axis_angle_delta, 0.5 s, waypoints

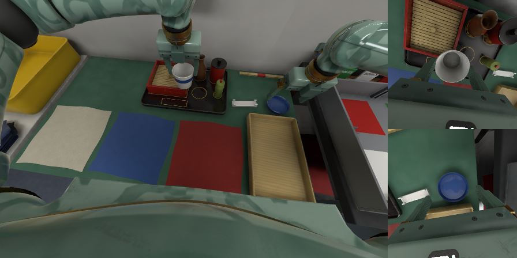R 514 -295 67, 15 1 -99, -1 -100 -1, 106. L 542 79 128, 15 0 -99, 1 -100 0, 75. Base. Head 6 64. Camera 178 6 437, 43 4 -90, 10 -100 0

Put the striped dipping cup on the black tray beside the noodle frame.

right position: 0.0 0.0 0.0
left position: 1.7 -5.9 -4.0; rotation: -0.54 -0.80 -0.27 0.4; gripper: 7.1
base: 0.0 0.0 0.0
head: 0.0 -0.1
